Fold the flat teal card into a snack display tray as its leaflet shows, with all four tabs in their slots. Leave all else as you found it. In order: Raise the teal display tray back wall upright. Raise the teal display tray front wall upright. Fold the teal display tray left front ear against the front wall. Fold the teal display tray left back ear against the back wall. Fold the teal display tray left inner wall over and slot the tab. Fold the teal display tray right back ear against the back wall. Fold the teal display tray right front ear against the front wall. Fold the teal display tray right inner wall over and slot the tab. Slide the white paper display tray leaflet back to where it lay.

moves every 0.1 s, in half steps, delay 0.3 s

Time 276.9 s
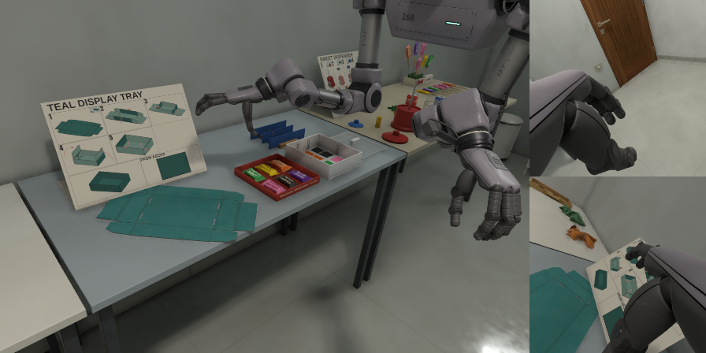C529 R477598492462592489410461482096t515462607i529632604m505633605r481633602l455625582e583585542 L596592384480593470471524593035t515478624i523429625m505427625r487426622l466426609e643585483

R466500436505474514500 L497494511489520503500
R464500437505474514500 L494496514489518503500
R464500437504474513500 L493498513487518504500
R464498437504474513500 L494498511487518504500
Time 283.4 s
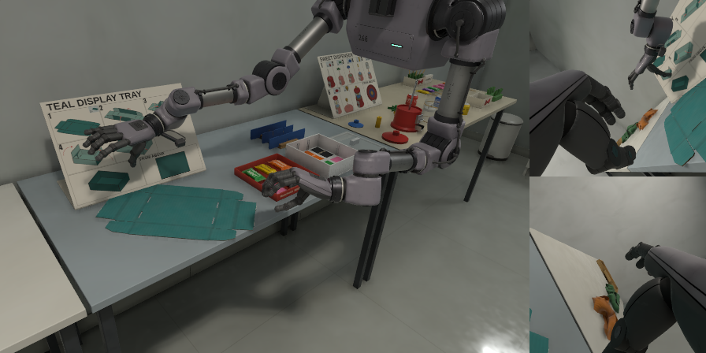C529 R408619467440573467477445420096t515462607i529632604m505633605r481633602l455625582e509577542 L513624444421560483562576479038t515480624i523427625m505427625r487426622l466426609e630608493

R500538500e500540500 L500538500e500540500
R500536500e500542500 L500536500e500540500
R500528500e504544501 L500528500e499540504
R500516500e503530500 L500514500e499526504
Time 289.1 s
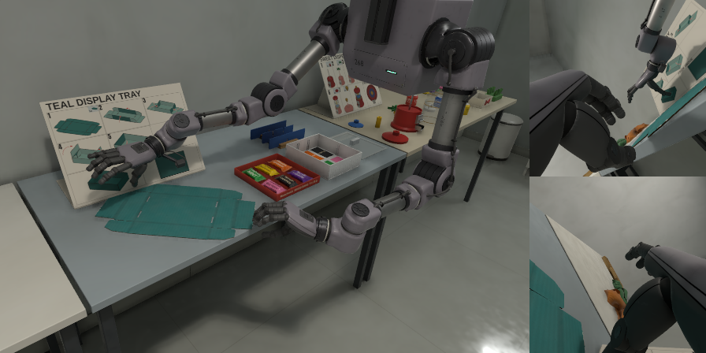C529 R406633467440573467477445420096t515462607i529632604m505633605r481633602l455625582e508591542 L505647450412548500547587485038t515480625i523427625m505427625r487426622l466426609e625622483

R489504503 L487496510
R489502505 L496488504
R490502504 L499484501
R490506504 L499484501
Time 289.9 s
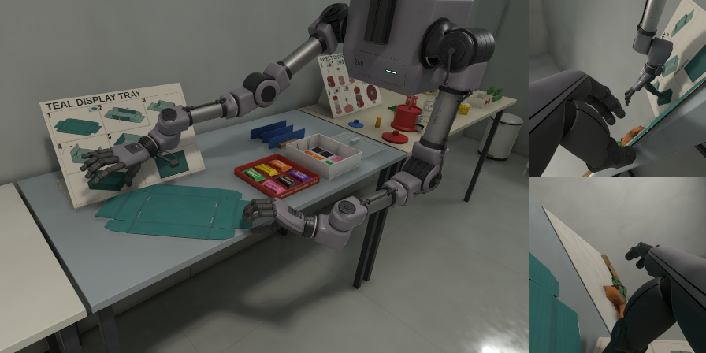C529 R402635469440573467477445420096t515462607i529632604m505633605r481633602l455625582e501582542 L500646454412547501547587485039t515480625i523427625m505427625r487426622l466426609e620622487

L483494525493492504500t503496499
L478496532490486507500t505493499
L472496538487484510500t508490500
L470496538488484511500t511486500
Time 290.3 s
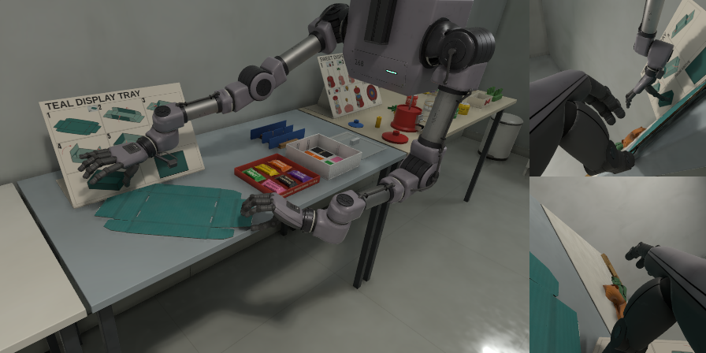C529 R401635469440573467477445420096t515462607i529632604m505633605r481633602l455625582e498579542 L499644456412547497547587483046t509487624i523427625m505427625r487426622l466426609e619622492

L471498531t515482500
Lt517478500
Lt521474500
Lt523471499
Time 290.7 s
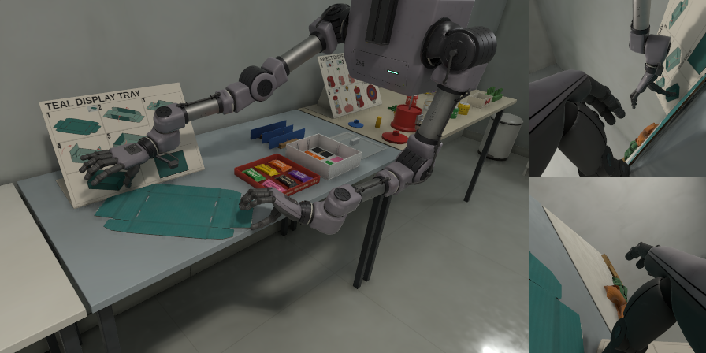C529 R402635468440573467476445420096t515462607i529632604m505633605r481633602l455625582e498579542 L498644460412543482546586479052t500493623i523427625m505427625r487426622l466426609e618621500

Lt525469498
Lt526467497
Lt526465495
Lt525463494
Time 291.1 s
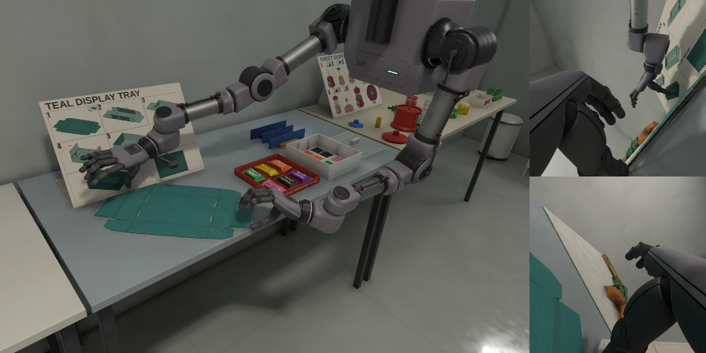C529 R402635468440573467476444420096t515462607i529632604m505633605r481633602l455625582e498579542 L498644459412544482547586479050t501492623i523427625m505427625r487426622l466426609e618621501

Lt525461493
Lt525461492
L473494524t525461492
Lt525461491
hold
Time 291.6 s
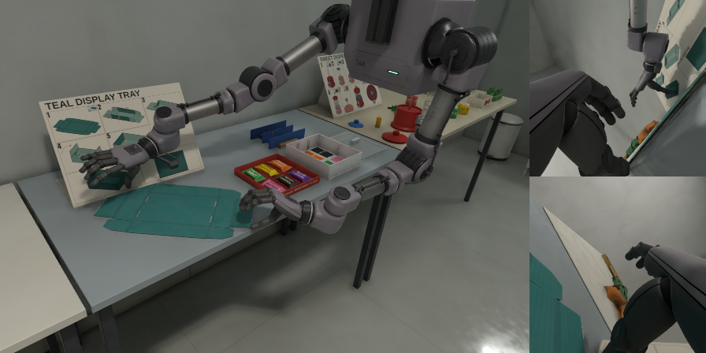C529 R402635468440573467476444420096t515462607i529632604m505633605r481633602l455625582e498579542 L498645459412544481548585479048t503489623i523427625m505427625r487426622l466426609e618622500

hold
R507496493500498500500 L490492510t526464492i500497500m500497500r500497500l499497500
R527496476497496500500 L506492494t526468493i501494500m500494500r499494500l499494500
R543498467494496500500 L520494483508508503500t523472494i501491500m500491500r499491500l498492500
R544500465494498500500 L526496484509512497500t516484497i501490500m500490500r499490500l498490500
R545500460493498501500 L524504479507518487500t493523505i501492500m500492500r499492500
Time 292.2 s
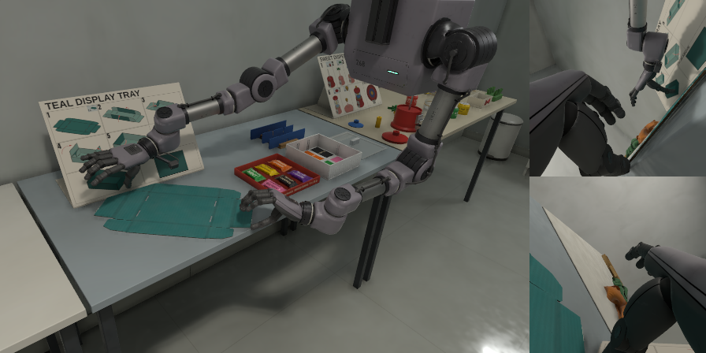C529 R404635466441573466477444420096t515462607i529632604m505633605r481633602l455625582e502584541 L499644457412544482547586479047t508487624i523425625m505425625r487425622l466424609e621622497

R549500453493496501500 L517506481506524480500t488530506
R546500458494496500500 L507506487506526477500t489523503
R543498461494496500500 L503506492508526476500t494511500
R546500461494496500500 L504508490506526475500
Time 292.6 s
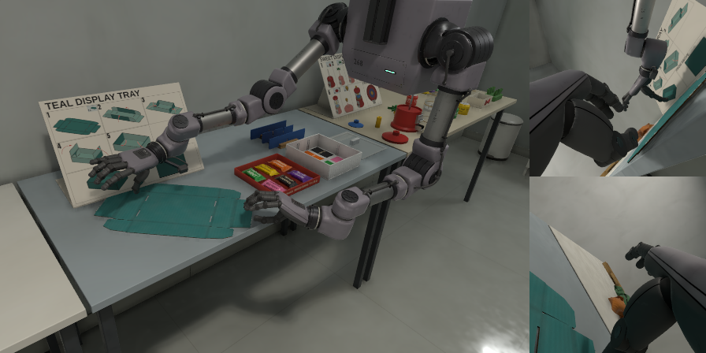C529 R414634458442571461479440423096t515462607i529632604m505633605r481633602l455625582e511591539 L504645454413550494550584478048t524476624i524413626m505414625r486413622l463413609e624622490

R546498458493496498500 L506508489506526475500
R546500458493498498500 L507508490506526475500t500501500
R543500461494498500500 L503510494506524477500
R543502461494496500500 L493516504505520482500
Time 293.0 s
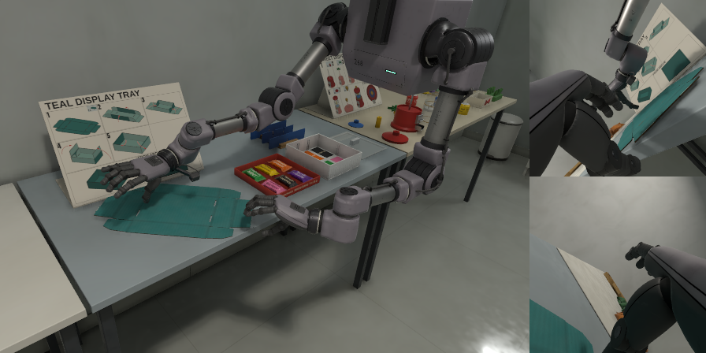C529 R424634449443570456481437425096t515462607i529632604m505633605r481633602l455625582e518594535 L505647453425564513559575471065t515493625i524413625m505413625r486413622l463413609e620622482

R540506464494496500500 L481522515503514486500
R535512470 L473526524503508492500
R527518476 L473526526
R517522483 L481528518
